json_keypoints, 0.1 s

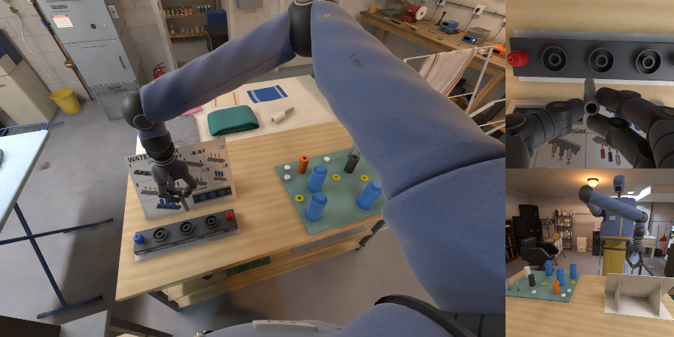R 623 173 233, 0 -1 -100, -8 100 -1, 5, tips 0 -16 176, 15 16 178, -15 8 177. Head -9 48. Camera 136 -15 878, 66 -11 -74, -16 -99 0
{"arm": {"points": [623.0, 174.2, 352.6, 624.3, 161.1, 232.6, 622.2, 185.9, 232.5], "thumb": [0.0, -15.9, 176.0], "index": [15.2, 15.5, 177.8], "middle": [-15.2, 7.6, 176.8]}, "head": [-0.161, 0.835]}

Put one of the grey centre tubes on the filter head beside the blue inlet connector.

{"arm": {"points": [603.4, 229.2, 350.8, 604.5, 219.4, 230.7, 602.8, 239.4, 230.8], "thumb": [0.0, -13.7, 175.3], "index": [15.2, 11.8, 176.6], "middle": [-15.2, 7.3, 177.0]}, "head": [-0.160, 0.833]}
